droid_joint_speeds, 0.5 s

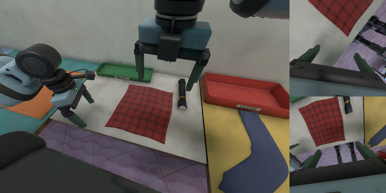R joints 150 7 -85 90 116 -98 86, 431 36 241, 0 0 -100, 0 -100 0, 110. L joints 71 68 -25 133 95 -103 -9, 372 304 65, -3 -20 -98, -90 -42 12, 110. Torso joints 295. Base. Head 17 49. Camera 222 23 413, 63 19 -75, 29 -96 0

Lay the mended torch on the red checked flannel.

[0.00, 0.00, 0.00, 0.00, 0.00, 0.00, 0.00, 0.00, 0.55, -0.06, -0.57, 0.04, -0.01, 0.00, -0.16, 0.00, -0.002, 0.000, 0.000, 0.000, 0.00, 0.00]
